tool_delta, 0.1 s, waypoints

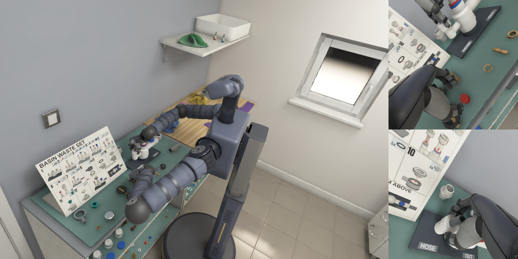R -219 998 1125, 0 100 0, -75 0 66, 31, tips 14 24 124, 24 71 126, 6 69 125, -10 42 56, -22 42 51. L -155 1057 922, -1 100 0, 61 0 -79, 39, tips 15 -20 124, 24 -74 125, 6 -74 126, -10 -40 66, -21 -39 59. Base. Camera 1131, 8 57 82, 99 -14 0

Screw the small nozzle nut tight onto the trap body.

R501500500500500498485t506517496i499490498m500494498r501499500l501499501 L499500500500500501499t500500500i501500500m500500500r500500500l500500500 B500500500
